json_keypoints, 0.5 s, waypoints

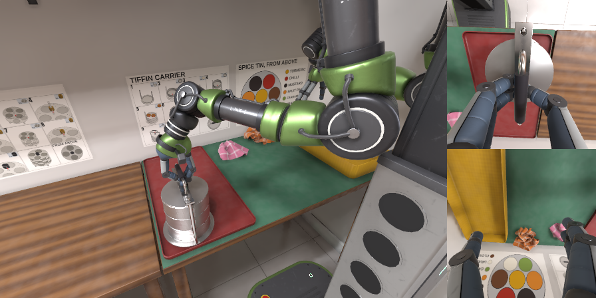R 416 -204 294, 18 0 -98, -17 99 -3, 126, tips 0 -75 146, 12 74 147, -12 74 147. L 263 401 194, -2 -2 -100, 5 100 -2, 0, tips 0 -2 140, 12 -1 143, -12 -1 142. Base. Camera -228 466 570, 80 -33 -50, -40 -92 -4
{"right": {"points": [395.1, -204.0, 411.9, 428.6, -276.1, 296.0, 404.1, -132.1, 291.5], "thumb": [0.0, -74.9, 145.6], "index": [11.5, 73.6, 146.7], "middle": [-11.5, 73.7, 146.7]}, "left": {"points": [264.7, 403.7, 314.1, 263.3, 410.8, 193.9, 262.3, 390.8, 194.4], "thumb": [0.0, -1.8, 139.6], "index": [11.5, -1.1, 142.7], "middle": [-11.5, -0.6, 142.4]}, "base": [0.0, 0.0, 0.000]}

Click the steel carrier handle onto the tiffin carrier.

{"right": {"points": [395.6, -203.0, 411.5, 429.1, -275.1, 295.7, 404.7, -131.1, 291.2]}, "left": {"points": [264.5, 405.9, 315.0, 262.8, 412.9, 194.8, 261.9, 392.9, 195.3], "thumb": [0.0, 8.7, 143.7], "index": [11.5, -7.7, 146.4], "middle": [-11.5, -7.4, 146.2]}, "base": [-0.1, -0.1, 0.000]}
